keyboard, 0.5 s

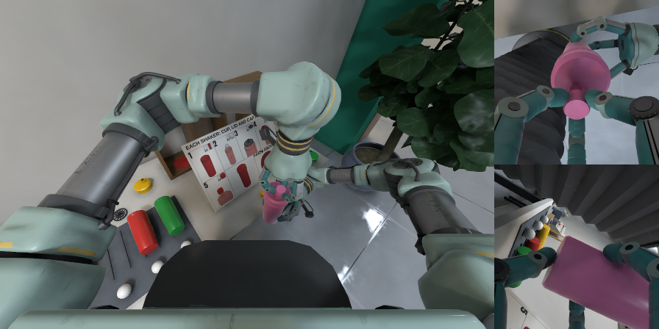R 85 519 247, -78 1 -63, -1 -100 -1, 56, tips 0 -31 146, 33 19 146, -33 19 146. L 84 351 228, 1 100 0, 52 -1 85, 20, tips 0 18 145, 16 -8 146, -16 -9 146. Base. Head 0 48. Camera 1446, 0 75 67, 100 0 0

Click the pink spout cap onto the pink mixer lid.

R> x15 L> a1 f21 w2 x15
